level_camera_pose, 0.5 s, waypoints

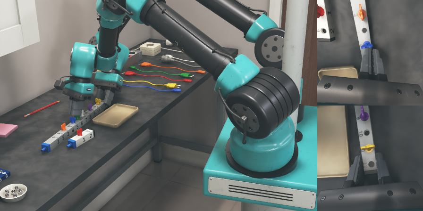R -222 690 1635, -24 78 -58, -92 0 40, 25. L -297 658 1474, -20 95 -23, -75 0 66, 2. Camera 714, -1 40 92, 100 3 0
R445673659476578442408500540025 L426664619480595477425500566002

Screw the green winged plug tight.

R444673659475578442408501540000 L425665619470595492475500597000
